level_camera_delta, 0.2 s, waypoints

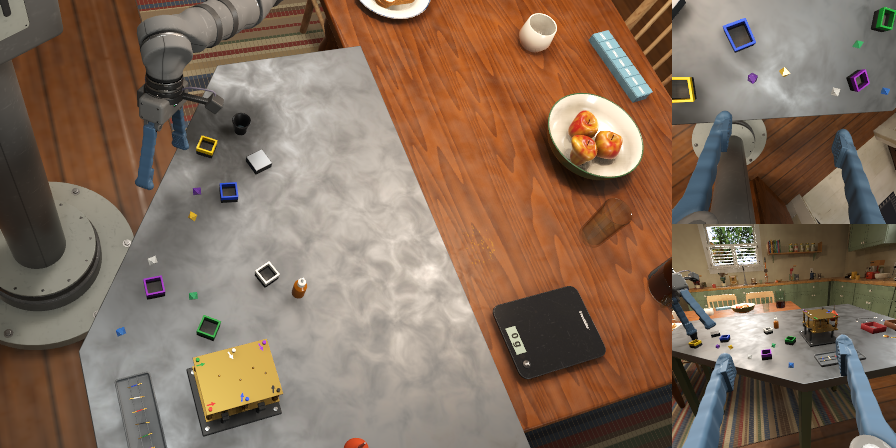R -359 1161 436, 99 7 13, 14 -11 -98, 124. L -102 1220 754, 1 94 -34, -38 -31 -87, 124. Camera 2192, 16 87 47, 98 -18 0

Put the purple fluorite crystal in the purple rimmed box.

R500500500 L528496510508524475500
